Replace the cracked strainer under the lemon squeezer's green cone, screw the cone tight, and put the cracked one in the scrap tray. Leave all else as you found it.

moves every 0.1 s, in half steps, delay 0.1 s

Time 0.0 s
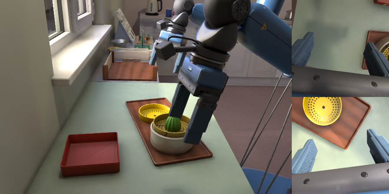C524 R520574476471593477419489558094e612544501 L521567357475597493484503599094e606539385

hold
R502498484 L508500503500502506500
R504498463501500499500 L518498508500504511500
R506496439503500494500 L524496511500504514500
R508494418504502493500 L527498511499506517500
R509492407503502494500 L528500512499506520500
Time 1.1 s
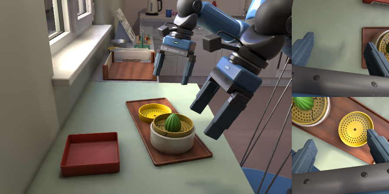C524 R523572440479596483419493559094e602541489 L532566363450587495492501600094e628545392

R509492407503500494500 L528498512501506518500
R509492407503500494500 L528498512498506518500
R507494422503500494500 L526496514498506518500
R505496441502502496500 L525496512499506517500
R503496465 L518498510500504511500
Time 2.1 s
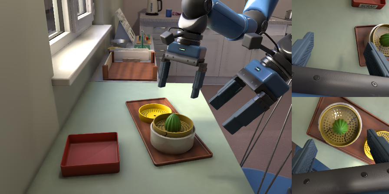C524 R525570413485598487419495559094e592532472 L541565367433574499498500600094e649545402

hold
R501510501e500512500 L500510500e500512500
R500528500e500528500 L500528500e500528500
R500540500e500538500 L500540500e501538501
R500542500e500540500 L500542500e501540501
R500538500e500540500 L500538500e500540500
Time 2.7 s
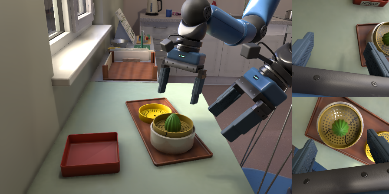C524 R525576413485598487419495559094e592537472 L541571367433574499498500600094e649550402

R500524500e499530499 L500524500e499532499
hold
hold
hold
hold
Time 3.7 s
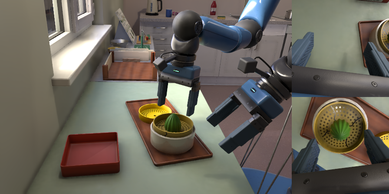C524 R524585412495600496419498559077e586538466 L541576367433575499498500600094e649556402

hold
R501498501500500500500
hold
hold
hold
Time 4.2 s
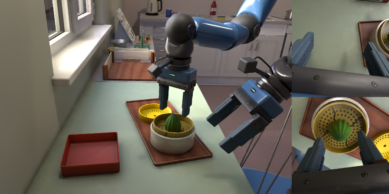C524 R524586411500600500419500559062e583534464 L541576367433574499498500600094e649556402

R500518500500500500496
R500536500
R500546500
R500546500
R500536500
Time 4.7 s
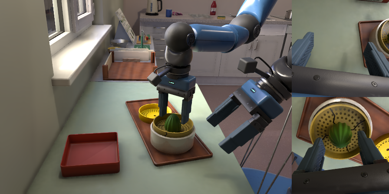C524 R524592411500600500419500559058e584535464 L541576367433575499498500600094e649556402

R500522500
R500510500
hold
R500500500
R500500500500500500479
hold
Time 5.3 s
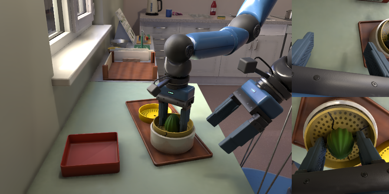C524 R524598411500600500419500559058e584534464 L541576367433575499498500600094e649556402

hold
hold
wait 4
R501508501
R503514503500498500500
R503516503500484500500
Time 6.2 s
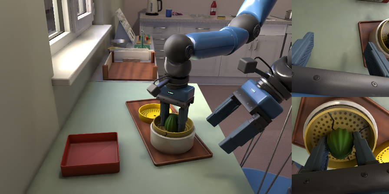C524 R524598411500600500419500559047e583534464 L541576367433574499498500600094e649556402

R503516503500470500500
R503516503500464500500
R503516503500466500500
R503516503500478500500
hold
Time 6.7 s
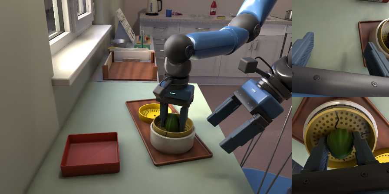C524 R524598411500600500407500537047e583534464 L541576367433574499498500600094e649556402

hold
R503514503500456500500
R503514503500412500500
R503512503500396500500
R501510501500394500500
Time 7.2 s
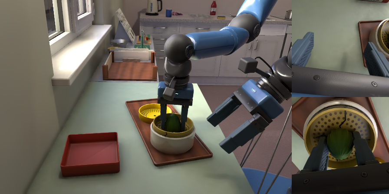C524 R524598411500600500400500502047e583534464 L541576367433574499498500600094e649556402

R501508501500396500500
R501508501500396500500
R501508501500394500500 L500500500
R501508501500394500500
R501508501500396500500
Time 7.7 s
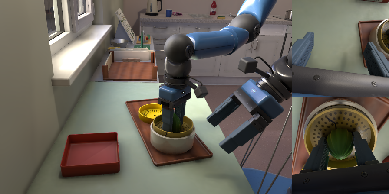C524 R524598411500600500444500417047e583534464 L541576367433574499498500600094e649556402

R501508501500396500500
R501508501500394500500
R501508501500396500500
R501508501500396500500
R501508501500394500500
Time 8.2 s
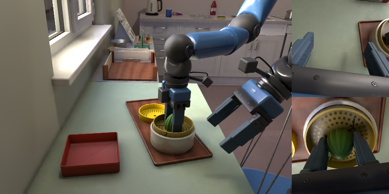C524 R524598411500600500538500408047e583534464 L541576367433574499498500600094e649556402

R501508501500394500500
R501508501500396500500
R501508501500396500500
R501508501500396500500
R501508501500396500500
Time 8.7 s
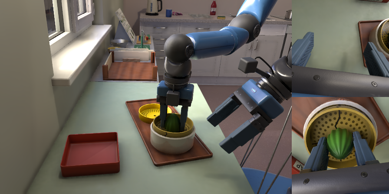C524 R524598411500600500598500482047e583534464 L541576367433574499498500600094e649556402

R501508501500394500500
R501508501500394500500
R501508501500396500500
R501508501500396500500
R501508501500394500500
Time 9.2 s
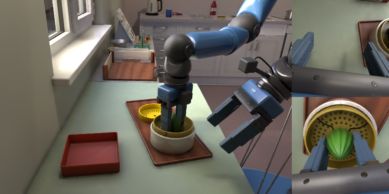C524 R524598411500600500569500572047e583534464 L541576367433574499498500600094e649556402

R501506501500394500500
R501506501500396500500
R501504501500396500500
R501502501500402500510
R500502500500438500508
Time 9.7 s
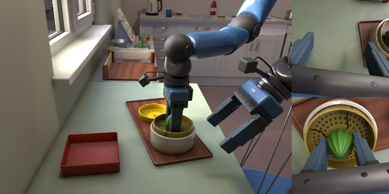C524 R524598411500600500477500597047e583534464 L541576367433574499498500600094e649556402

hold
hold
hold
hold
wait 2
R500500500500546500500
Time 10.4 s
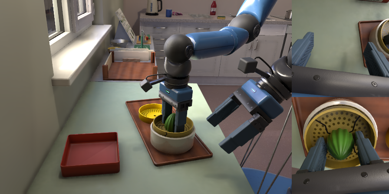C524 R524598411500600500452500588055e583534464 L541576367433575499498500600094e649556402

R500498500500592500500
R500496500500606500500
R500496500500608500500
R501498501500610500500
R501500501500608500500
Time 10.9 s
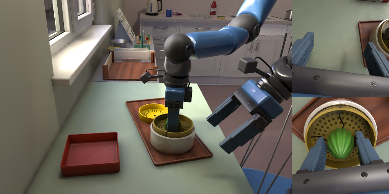C524 R523598411500600500526500597055e583534464 L541576367433575499498500600094e649556402

R500500500500608500500
R499500499500608500500 L500500500
R500500500500608500500
R501500499500608500500
R501500499500610500500
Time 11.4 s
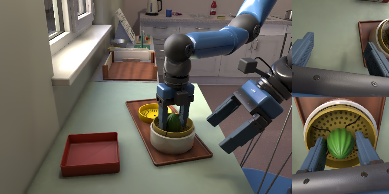C524 R524598411500600500596500527055e584535464 L541576367433575499498500600094e649556402

R500498500500610500500
R501498501500608500500
R501500501500608500500
R500500500500608500500
R500500500500608500500
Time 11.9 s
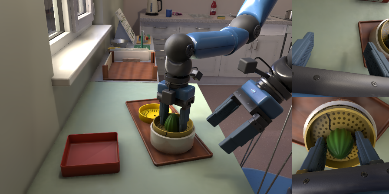C524 R524598411500600500571500430055e584535464 L541576367433575499498500600094e649556402

R500500500500608500500
R500500500500610500500
R500498500500610500500
R500498500500608500500
R500500500500608500500
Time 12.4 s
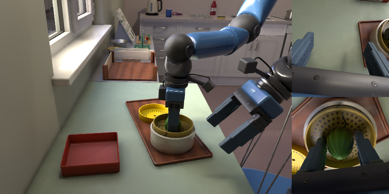C524 R524598411500600500475500403055e584534464 L541576367433575499498500600094e649556402

R500500500500608500500
R500500500500608500500
R500500500499608501500
R500500500499608501500
R501500501500608500500
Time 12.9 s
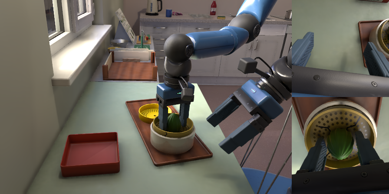C524 R524598411500600500404500472055e584534464 L541576367433575499498500600094e649556402

R500498500500610500500
R500498500500602500500
R500498500500562500500
R500500500
R500500500500502500500
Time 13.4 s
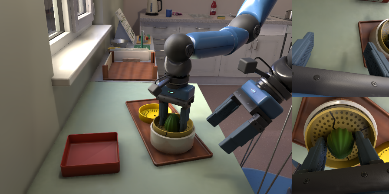C524 R524598411500600500418500557055e584535464 L541576367433575499498500600094e649556402

R500500500500500500482
hold
hold
hold
hold
hold
